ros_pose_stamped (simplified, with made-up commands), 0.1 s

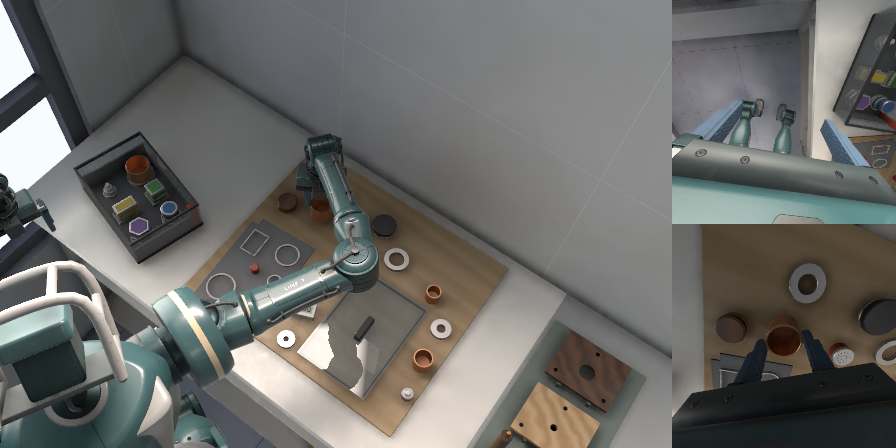R 271 -650 875, 0 0 -100, -67 -74 0, 50. L 463 -42 1028, 0 0 -100, 0 -100 0, 110. Base. Camera -497 -93 2386, 40 -31 -86, -58 -81 3
right_pose: {position: {x: 0.2706, y: -0.6503, z: 0.8746}, orientation: {x: 0.934, y: -0.358, z: 0.000, w: 0.002}}
right_gripper: {position: 0.0500}
left_pose: {position: {x: 0.4629, y: -0.0417, z: 1.0278}, orientation: {x: -1.000, y: 0.000, z: 0.000, w: 0.000}}
left_gripper: {position: 0.1100}
base: {forward: 0.0000, left: 0.0000, turn_left: 0.000}

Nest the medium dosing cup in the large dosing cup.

right_pose: {position: {x: 0.2886, y: -0.6359, z: 0.9106}, orientation: {x: 0.934, y: -0.358, z: 0.000, w: 0.002}}
right_gripper: {position: 0.0481}
left_pose: {position: {x: 0.4629, y: -0.0415, z: 1.0279}, orientation: {x: -1.000, y: 0.000, z: 0.000, w: 0.000}}
base: {forward: 0.0000, left: 0.0002, turn_left: 0.000}
